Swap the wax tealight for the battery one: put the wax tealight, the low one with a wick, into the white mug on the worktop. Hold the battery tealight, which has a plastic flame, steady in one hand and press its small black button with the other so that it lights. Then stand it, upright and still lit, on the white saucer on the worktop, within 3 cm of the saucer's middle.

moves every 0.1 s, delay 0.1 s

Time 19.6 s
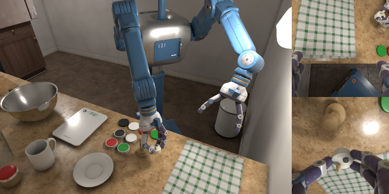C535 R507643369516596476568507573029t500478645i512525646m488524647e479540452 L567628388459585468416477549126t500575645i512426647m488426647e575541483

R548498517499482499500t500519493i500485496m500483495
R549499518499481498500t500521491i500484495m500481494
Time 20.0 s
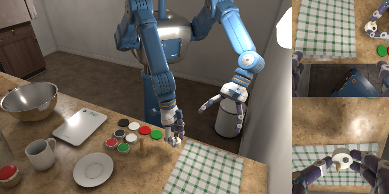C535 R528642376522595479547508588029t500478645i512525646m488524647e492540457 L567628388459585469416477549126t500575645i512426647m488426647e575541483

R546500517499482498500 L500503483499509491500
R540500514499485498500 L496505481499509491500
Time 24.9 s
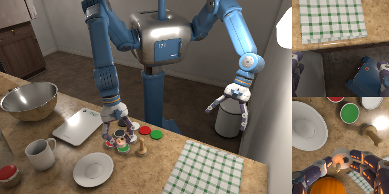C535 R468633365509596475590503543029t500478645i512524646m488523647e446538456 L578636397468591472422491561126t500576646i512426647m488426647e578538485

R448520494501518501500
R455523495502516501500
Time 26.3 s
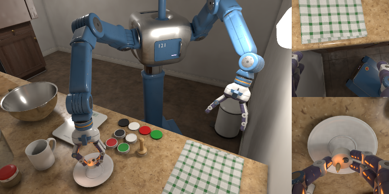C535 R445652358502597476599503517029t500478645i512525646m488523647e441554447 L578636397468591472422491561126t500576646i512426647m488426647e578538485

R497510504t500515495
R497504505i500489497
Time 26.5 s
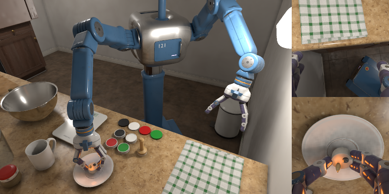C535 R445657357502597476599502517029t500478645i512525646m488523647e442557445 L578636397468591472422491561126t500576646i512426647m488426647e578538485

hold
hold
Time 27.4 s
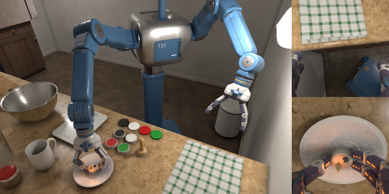C535 R445658357502597476598502517037t500474646i512529646m488528647e442557445 L578636397468591472422491561126t500576646i512426647m488426647e578538485

Rt500496500i500500501m500502500
hold
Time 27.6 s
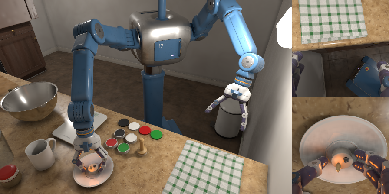C535 R445658357502597476598502517047t500468646i512532647m488531647e442557445 L578636397468591472422491561126t500576646i512426647m488426647e578538485

Ri500498500
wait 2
R498490504t500488500i500512500m500511500
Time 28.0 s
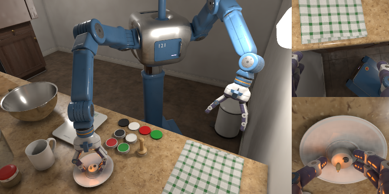C535 R445658357502597476598502517046t500468646i512530647m488531647e442557445 L578636397468591472422491561126t500576646i512426647m488426647e578538485

R498480505t500483500i500521500m500517500
R497469506i500517500
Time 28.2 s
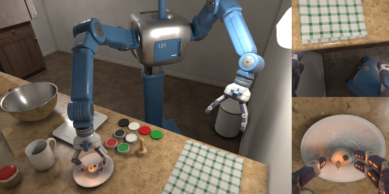C535 R446656357502597476599502517056t500463646i512535647m488535647e442556445 L578636397468591472422491561126t500576646i512426647m488426647e578538485

R497462509i500509499
R497458512
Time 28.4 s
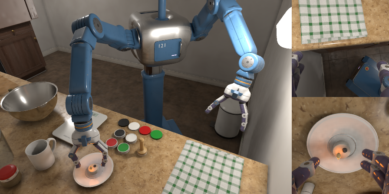C535 R446647358502597475598503517078t500452646i512548647m488547647e440551449 L578636397468591472422491561126t500576646i512426647m488426647e578538485

R496458513
R496461513
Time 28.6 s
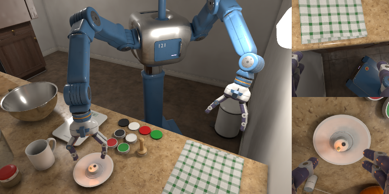C535 R446640360502597475598503517079t500452646i512548646m488547647e439548451 L578636397468591472422491561126t500576646i512426647m488426647e578538485

R497465512
R497479509
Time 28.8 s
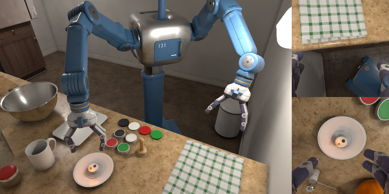C535 R445630362502597475598503517080t500451646i512548646m488548647e436542456 L578636397468591472422491561126t500576646i512426647m488426647e578538485

hold
hold
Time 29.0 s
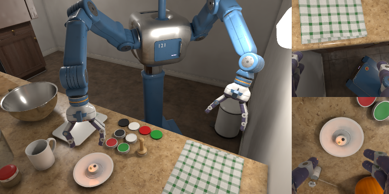C535 R445629362502597475599503517080t500451646i512548646m488548647e436541457 L578636398468591472422491561126t500576646i512426647m488426647e578538485

hold
R498499504
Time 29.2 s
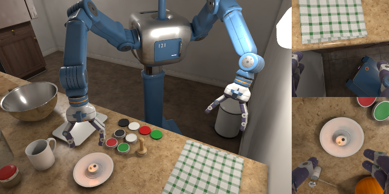C535 R445629362502597476599503517080t500451646i512548646m488548647e436542457 L578636397468591472422491561126t500576646i512426647m488426647e578538485

R498498505500501500500
R499498505
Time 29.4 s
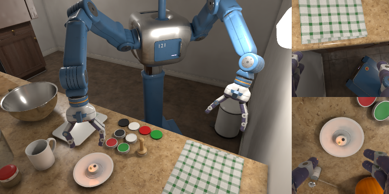C535 R445629362502597476599503517080t500451646i512548646m488548647e436542457 L578636397468591472422491561126t500576646i512426647m488426647e578538485

hold
hold
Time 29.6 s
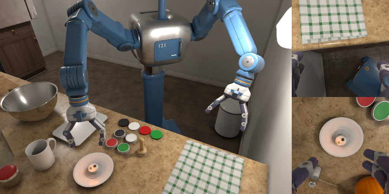C535 R446629362502597475599502517080t500451646i512548646m488548647e436541457 L578636397468591472422491561126t500576646i512426647m488426647e578538485

hold
hold
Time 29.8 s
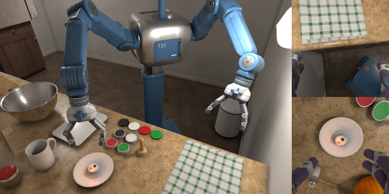C535 R446629362502597475599502517080t500451646i512548646m488548647e436541457 L578636397468591472422491561126t500576646i512426647m488426647e578538485

hold
hold
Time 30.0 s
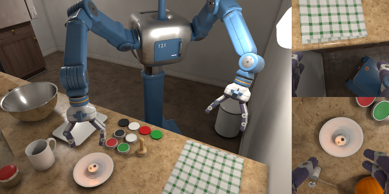C535 R446629362502597476599502517080t500451646i512548646m488548647e436541457 L578636397468591472422491561126t500576646i512426647m488426647e578538485

hold
hold
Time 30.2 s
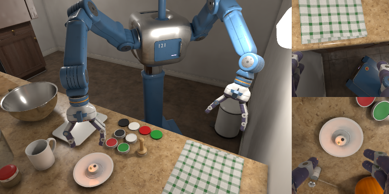C535 R446629362502597475599502517080t500451646i512548646m488548647e436541457 L578636397468591472422491561126t500576646i512426647m488426647e578538485

hold
hold
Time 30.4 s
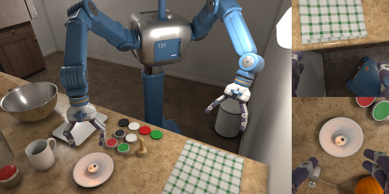C535 R446629362502597475599502517080t500451646i512548646m488548647e436541457 L578636397468591472422491561126t500576646i512426647m488426647e578538485

done
